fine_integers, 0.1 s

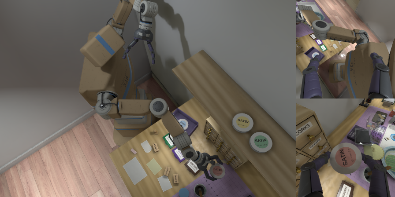R 613 -569 214, 66 -33 -67, -44 -90 0, 70, tips 0 -46 146, 0 40 146. L 238 -87 613, -30 -64 -71, -94 6 34, 126, tips 0 75 146, 0 -74 147. Camera 446 -732 1518, -16 42 -89, 99 3 -16
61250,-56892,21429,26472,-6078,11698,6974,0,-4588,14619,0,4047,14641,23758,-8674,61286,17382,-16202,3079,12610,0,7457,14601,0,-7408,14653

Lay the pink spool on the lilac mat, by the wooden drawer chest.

61295,-56918,19515,26466,-6077,11710,5475,0,-4227,14618,0,3608,14644,23789,-8653,59290,17375,-16209,3090,12610,0,7457,14601,0,-7408,14653
